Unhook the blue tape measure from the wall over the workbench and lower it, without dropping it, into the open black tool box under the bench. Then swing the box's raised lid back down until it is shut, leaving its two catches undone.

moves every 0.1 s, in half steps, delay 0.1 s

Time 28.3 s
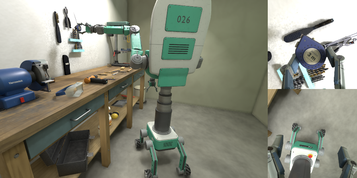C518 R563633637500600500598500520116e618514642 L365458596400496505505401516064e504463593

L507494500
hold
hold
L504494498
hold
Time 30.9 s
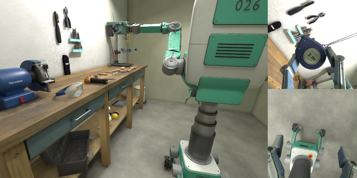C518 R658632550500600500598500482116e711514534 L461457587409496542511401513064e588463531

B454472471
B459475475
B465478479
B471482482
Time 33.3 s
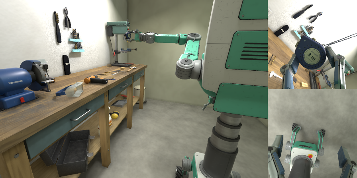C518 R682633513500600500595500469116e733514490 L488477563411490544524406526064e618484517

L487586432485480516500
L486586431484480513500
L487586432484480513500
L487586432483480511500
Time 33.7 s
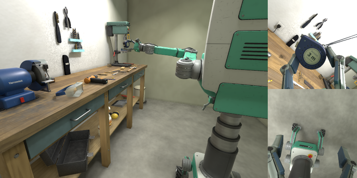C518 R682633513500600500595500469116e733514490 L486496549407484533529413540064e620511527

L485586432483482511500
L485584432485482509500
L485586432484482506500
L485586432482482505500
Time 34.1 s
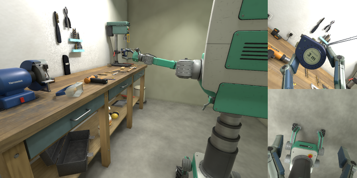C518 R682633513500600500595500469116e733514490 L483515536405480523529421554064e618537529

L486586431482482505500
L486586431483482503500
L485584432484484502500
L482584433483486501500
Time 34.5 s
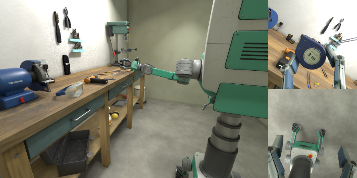C518 R682633513500600500595500469116e733514490 L479534522403480513524430567064e614560525

L480584432481486500500
L481584430482486498500
L482584433482486498500
L482584433482488495500
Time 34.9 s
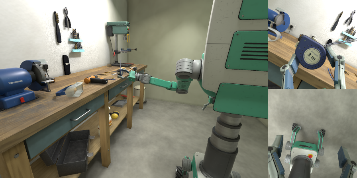C518 R682632513500600500595500469116e733514490 L475552508402481506517439577064e610579516

L480584432482490495500
L479584431481490492500
L477584432479492491500
L477582432479492491500
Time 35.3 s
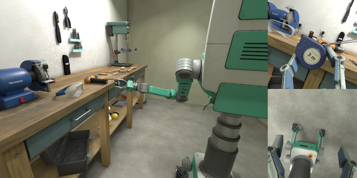C518 R682632513500600500595500469116e733514490 L470571494401486502509450586064e607593505

L476582431478494490500
L476582431479496488500
L476582431477498487500
L476582431477500485500
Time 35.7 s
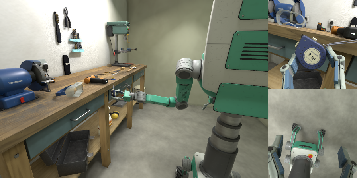C518 R682632513500600500595500469116e733514490 L465589480400493500502464593064e603603493

L473582432475500483500
L471580431476502482500
L471580431474506481500
L471580431473508480500
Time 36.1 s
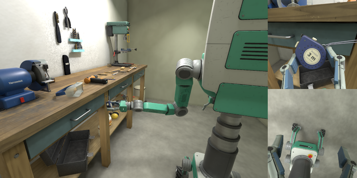C518 R682633513500600500595500469116e733514490 L459607466400505501500481598064e597611480

L471576435475508479500
L476560446480508482500
L483540460484506487500
L493518478491504492500
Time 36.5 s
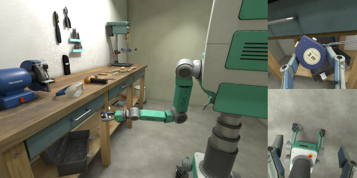C518 R682632513500600500595500469116e733514490 L453622454402518505505497600064e590617464

hold
hold
hold
L501496498
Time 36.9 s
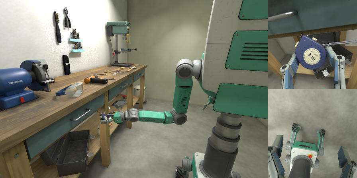C518 R682633513500600500595500469116e733514490 L453624452402521506506500600064e589618461

hold
L500498500
L499498502
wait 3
R501500498 L501498498
R501506498e499510502 L501504498e498508506
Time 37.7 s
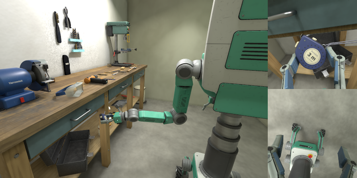C518 R682633513500600500595500469116e733514490 L452624453402521506506500600064e589618461

R501516498e500520500 L501516498e498518506
R501526498e500532500 L501526498e498530503
R501534498e500540500 L501534498e499538502
R501544498e497548501 L501542498e500544500
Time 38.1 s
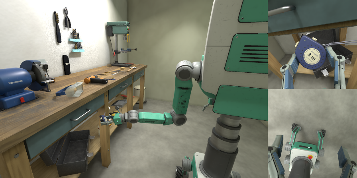C518 R682636513500600500595500469116e733518490 L452628453402521506506500600064e589621462

R501552498e496554502 L501550498e499546497
R501550498e496554502 L501550498e499544497
R501544498e499548502 L501542498e500542500
R501536498e500542500 L501534498e498540503
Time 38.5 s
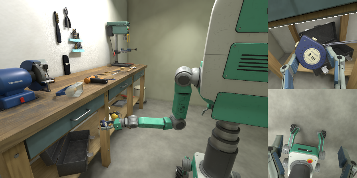C518 R682647513500600500595500469116e732528490 L452639453402521506506500600064e589630461

R499536497e500542500 L501536498e499542502
R501538498e497544501 L501538498e499542502
R501538498e497544501 L501538498e499542502
R501540498e499544502 L501538498e499542502
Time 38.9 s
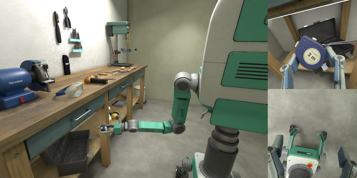C518 R682656513500600500595500469116e732537490 L452647453402521506506500600064e589639461

R501538498e500544500 L501536498e499542502
R501540498e500546500 L501538498e499542502
R501538498e500542500 L501536498e498542503
R501540498e497544501 L501538498e498542503
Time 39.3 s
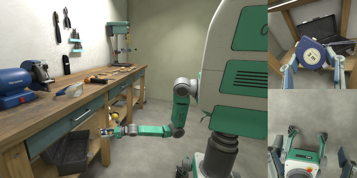C518 R682665513500600500595500469116e733546490 L452656453402521506506500600064e589648461

R501540498e497544501 L501538498e499542502
R501538498e500544500 L501538498e499542502
R499538497e500544500 L501538498e499542502
R501538498e500544500 L501538498e499542502
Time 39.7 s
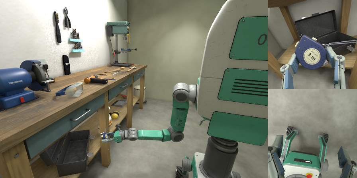C518 R682674513500600500595500469116e732555490 L452665453402521506506500600064e589657461

R501540498e497544501 L501538498e499542502
R501540498e500544500 L501538498e499542502
R501538498e500544500 L501538498e499542502
R501534498e500540500 L501534498e498542503
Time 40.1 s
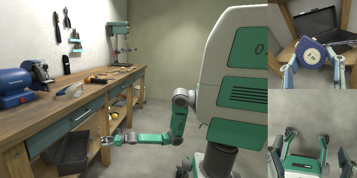C518 R682683513500600500595500469116e732564490 L452674453402521506506500600064e589666461

R501526498e501534498 L501524498e497542508
R500516500 L501514498e497528508
hold
hold
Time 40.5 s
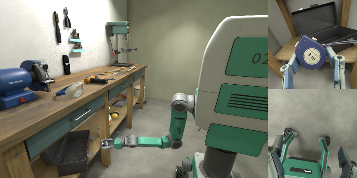C518 R682689513500600500595500469116e733570490 L452680453402521506506500600064e589674462

hold
hold
hold
hold
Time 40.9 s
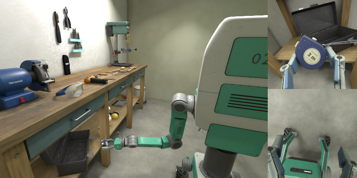C518 R682689513500600500595500469116e733570490 L452680453402521506506500600064e589674462

B495504498
B486512494
B475521490
B466529486
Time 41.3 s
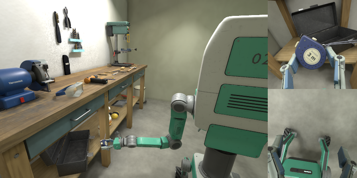C518 R680689510500600500595500468116e731570488 L449680452402521507507500600064e586674461

L496502499 B459535483
B454539481
B451542480
B450542480
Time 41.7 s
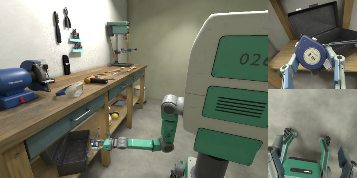C518 R664689497500600500593500463116e715571473 L431680451403521512512500599064e570674453

B451541480
B455537481
B462532484
B470526488
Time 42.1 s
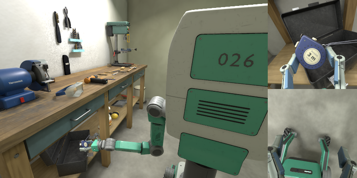C518 R646689482500600500591499458116e696571455 L411681450404521517518500598064e549674444

B479518491
B489509495
hold
hold
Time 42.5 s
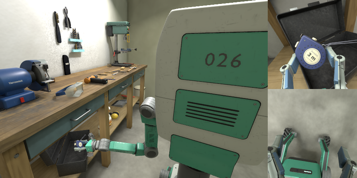C518 R639689477500600500590500456116e686570447 L403681450404521520520500598064e540674440

hold
hold
hold
L488504507500496493500 B500500500
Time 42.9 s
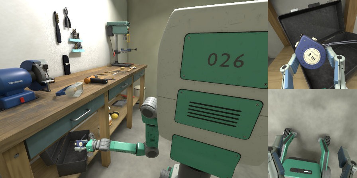C518 R640689477500600500590500456116e687570447 L404680450404521519520500598064e540674440

L477508513500492486500
L460514524498486477500
L450520529497482472500
L446524531498480467500
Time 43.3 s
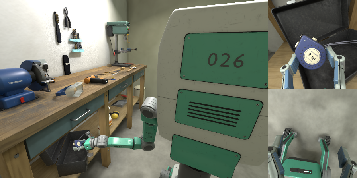C518 R640689477500600500590500456116e686570447 L397683453406532513513499599064e534671452

L449526531499480466500
L452530529499480466500
L459538526499482466500
L467548521501484465500
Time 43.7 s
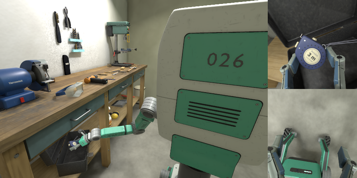C518 R640689477500600500590500456116e686570447 L387690460416554500499499600064e516656478

L473558516501486465500
L481568511503490463500
L488576507503492463500e421460493
L494584501504492462500e424476474
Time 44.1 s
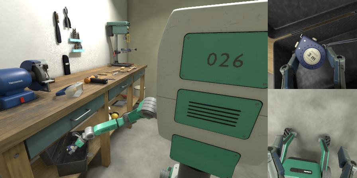C518 R640689477500600500590500456116e687570447 L381705463433574493489499599064e498641487

L499588497505494463500
L501588498504496464500
R501496498 L501582498505496467500
L503566499505496474500
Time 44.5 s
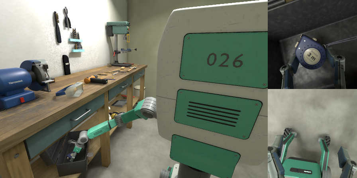C518 R640689477500600500590500456116e687570447 L380724463455589493485500599064e483639479

L503548499504498483500
L503532499502500489500
L501520498502500494518
R501498498
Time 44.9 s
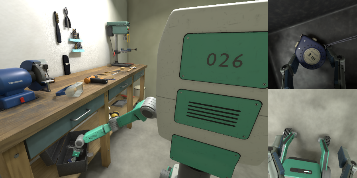C518 R640689477500600500590500456116e687570447 L380734463466594494483500599064e473641466

L506506499
hold
hold
hold
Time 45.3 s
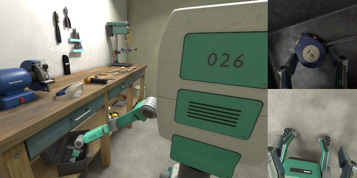C518 R640689477500600500590500456116e687570447 L380735463466594494483500599081e472641464

hold
hold
hold
L506486499499500504500
L506466499499502509500
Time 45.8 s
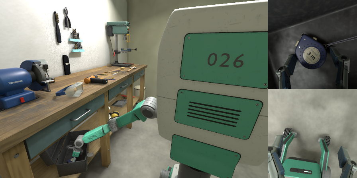C518 R640689477500600500590500456116e687570447 L380735463466594494483500599081e472641464

L506436499498502518500
L504412498494500527500
L506404499492500533500
L504404498493500536500
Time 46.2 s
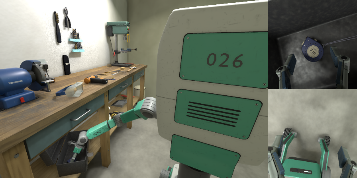C518 R640689477500600500590500456116e687570447 L381722463453588492484500599082e481638478

L499406497494500539500
L498408496494500539497
L494414494492498541500e562524515
L491418492492498541494e555530503
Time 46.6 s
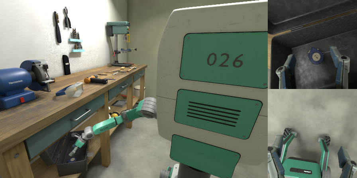C518 R640689477500600500590500456116e687570447 L381703463431572489484500599082e495637489

L488422490492498538500e547530495
L487424487492498538495e535530490
L484428485492498538500
L484432485494498539496
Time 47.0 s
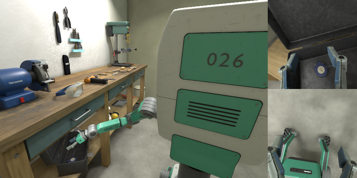C518 R640689477500600500590500456116e687570447 L379688461415550484482501598072e505643489

L480434482492496541500
L480436482492496538495
L479436481492496538500
L480438480492496538496
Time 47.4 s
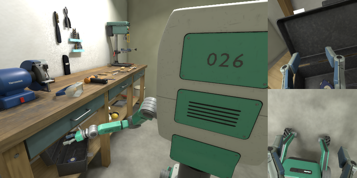C518 R640689477500600500590500456116e687570447 L375674457405524479479501598063e508648485

L482438481492496538500
L482438481493496536497
L484450485495498530500
L489464488495498523500
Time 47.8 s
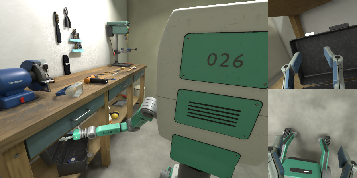C518 R640689477500600500590500456116e687570447 L370662454403498476476501597056e506652480

L496478492497500512500
L499490497499500504500
hold
hold
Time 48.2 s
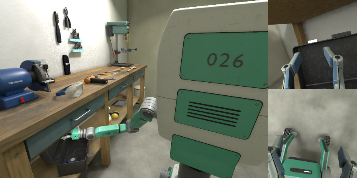C518 R640689477500600500590500456116e687570447 L369659453404490476475501597056e505653478

L489492495501500498500
L474486492502500497497
L454478486502500497500
L442474483502500494500
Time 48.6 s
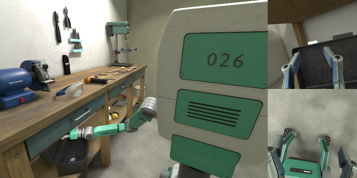C518 R640689477500600500590500456116e687570447 L366658452403491475475500597056e502652478

L438474481502500494500
L444482483
L454490486502500497500
L462496489
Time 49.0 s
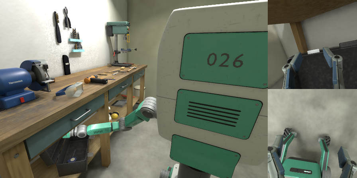C518 R640689477500600500590500456116e687570447 L353654449403494475475500597053e490648475

L472498491
L483498493
L493496496
hold
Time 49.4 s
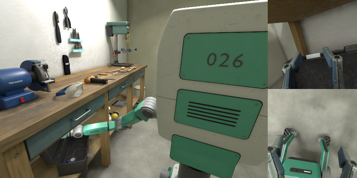C518 R640689477500600500590500456116e687570447 L348654447403495475475500597053e483645473

hold
L501496498500500500472
hold
hold
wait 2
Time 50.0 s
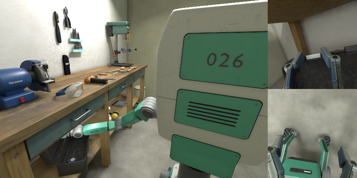C518 R640689477500600500590500456116e687570447 L348654447403495475475500597036e483645473

hold
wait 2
L512494500
L524490504
L545488508500502500500
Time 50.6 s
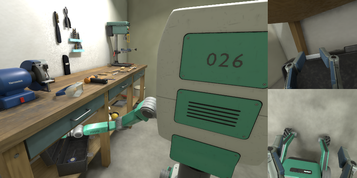C518 R640689477500600500590500456116e687570447 L349654448403495475475500597036e484645473

L562486512
L571490516
L576494516
L576500516
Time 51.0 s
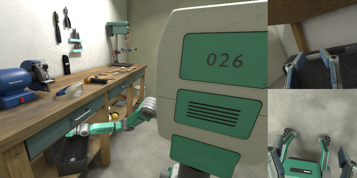C518 R640689477500600500590500456116e687570447 L361652451403495476476500597037e495650477

L576506516
L573510517
L571516516
L568520516
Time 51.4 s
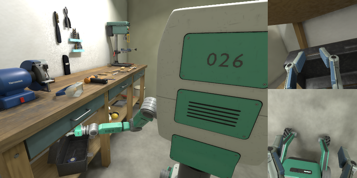C518 R640689477500600500590500456116e687570447 L377654455403495476476500597036e511653481

L567526515
L565530514501500498500
L562536515502500497500
L561540514502500494500
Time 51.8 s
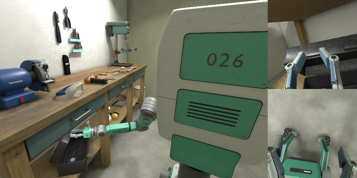C518 R640689477500600500590500456116e687570447 L391661458403496476476500597036e525653484

L556544513503500492500
L553548511503500492500
L550552511502500494500
L546558511502500494500
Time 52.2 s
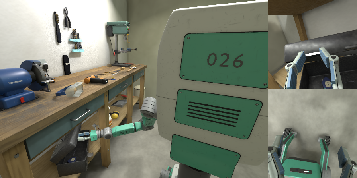C518 R640689477500600500590500456116e687570447 L403671461403501476476500597036e536652486

L541558510503500492500
L536562507503500492500
L532564506502500494500
L526568505502500494500
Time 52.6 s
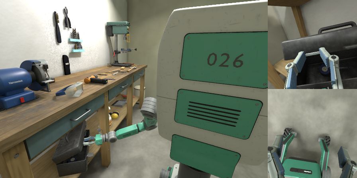C518 R640689477500600500590500456116e687570447 L411685463403505475475500597036e541651486

L521566504503500492500
L513558502503502492500
L509548501502502494500
L504538501
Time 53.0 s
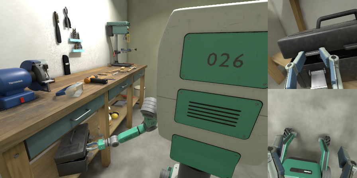C518 R640689477500600500590500456116e687570447 L415699464404510476476500597036e541652484

L503530499499500497500
L503520499
L500510500501500498500
hold
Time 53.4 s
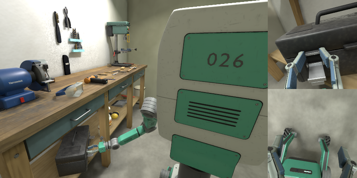C518 R640689477500600500590500456116e687570447 L415705464404511476476500597036e540654483

hold
L498498499501500498520
L500498500
L512496503
L527492506500500500529
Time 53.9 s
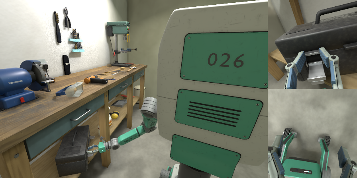C518 R640689477500600500590500456116e687570447 L415705464404512476476500597036e539654483

L553482511500502500500
L572472511501506498540
L581462508501512498531
L580456502501518498528
